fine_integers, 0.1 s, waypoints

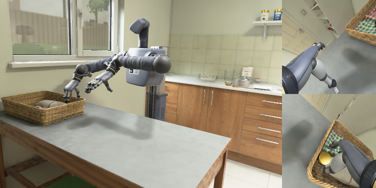R 544 -110 106, -9 -3 -100, 94 33 -9, 72, tips 15 3 124, 24 90 126, 6 90 125, -10 40 66, -21 39 59. L 489 163 202, 9 1 -100, -99 -10 -9, 96, tips 15 36 106, 21 -130 107, 4 -130 108, -13 -131 104, -30 -124 84. Base. Camera 1057 1263 463, -61 -77 -21, -79 62 4
54426,-11013,10602,-17911,-25139,1124,7223,1497,276,12448,2372,8998,12554,613,9000,12529,-977,3999,6571,-2110,3941,5937,48941,16312,20191,-22791,20644,-939,9600,1548,3615,10585,2118,-12967,10714,365,-13006,10805,-1251,-13095,10430,-3041,-12425,8439,0,0,0

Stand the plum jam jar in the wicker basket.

54468,-11186,13406,-17848,-25296,1016,7229,1504,354,12448,2365,8963,12546,607,9019,12527,-981,4008,6556,-2129,3927,5805,48930,16219,20131,-22790,20644,-938,9600,1557,3648,10632,2108,-12931,10692,373,-12963,10782,-1259,-13111,10419,-3046,-12542,8282,-1,0,-3
